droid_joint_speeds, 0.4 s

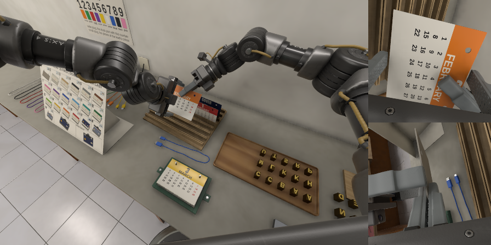R joints 91 31 -89 84 -47 35 -60, 588 -55 210, -10 80 -59, 56 -44 -70, 1. L joints 111 13 -114 112 -40 -27 56, 577 -25 194, 56 -45 -70, 55 -43 72, 110. Torso joints 742. Base. Head -6 50. Camera 128 -9 584, 64 -7 -76, -11 -99 0

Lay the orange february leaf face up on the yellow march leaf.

[0.00, 0.00, 0.00, 0.00, 0.00, 0.00, 0.00, 1.00, 0.00, 0.00, 0.00, 0.00, 0.00, 0.00, 0.00, 0.12, 0.000, 0.000, 0.000, 0.000, 0.00, 0.00]
